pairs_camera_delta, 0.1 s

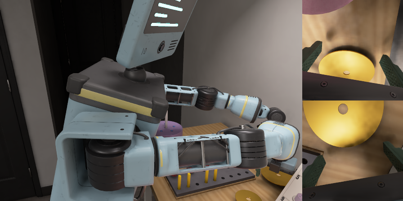R 491 316 827, 12 90 43, 73 21 -65, 110. L 548 274 952, 0 99 17, 100 1 -6, 110. Base. Camera 1478, -1 -95 -33

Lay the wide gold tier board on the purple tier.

R: position x=+0 y=+1 z=+0 rotation rx=+0.0 ry=-0.1 rz=-0.2 | L: position x=+0 y=-1 z=+0 rotation rx=+0.0 ry=+0.0 rz=-0.1 | base forward=+0 left=+0 turn_left=+0.0
